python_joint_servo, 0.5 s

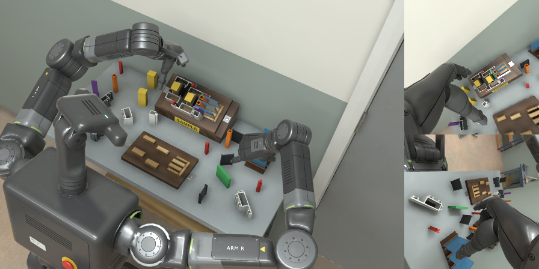R joints 124 68 -100 98 129 -82 -97, 469 -297 155, 41 4 -91, -48 86 -17, 72, tips 15 -12 123, 15 105 124, 6 44 74, -10 40 66, -21 39 60. L joints 115 12 -59 89 67 -114 66, 504 14 309, 0 0 -100, -100 0 0, 96, tips 15 12 123, 21 -106 124, 4 -106 125, -13 -107 122, -28 -104 102. Torso joints 185. Base. Camera -345 -509 1277, 57 27 -78, 50 -86 7
right.servo_j([2.171, 1.186, -1.751, 1.714, 2.243, -1.428, -1.688])
right.gripper.move(0.072)
right.move_thumb(0.015, -0.012, 0.123)
right.move_index(0.015, 0.105, 0.124)
right.move_middle(0.006, 0.044, 0.074)
right.move_ring(-0.010, 0.040, 0.066)
right.move_little(-0.021, 0.039, 0.060)
left.servo_j([2.003, 0.217, -1.025, 1.558, 1.165, -1.998, 1.150])
left.gripper.move(0.096)
left.move_thumb(0.015, 0.012, 0.123)
left.move_index(0.021, -0.106, 0.124)
left.move_middle(0.004, -0.106, 0.125)
left.move_ring(-0.013, -0.107, 0.122)
left.move_little(-0.028, -0.104, 0.102)
torso.move(0.185)
base.move(0.000, 0.000, 0.000)

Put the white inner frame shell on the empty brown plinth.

right.servo_j([2.384, 1.094, -2.013, 1.618, 2.458, -1.733, -1.747])
right.move_index(0.015, 0.106, 0.124)
left.servo_j([2.004, 0.217, -1.024, 1.557, 1.165, -1.998, 1.150])
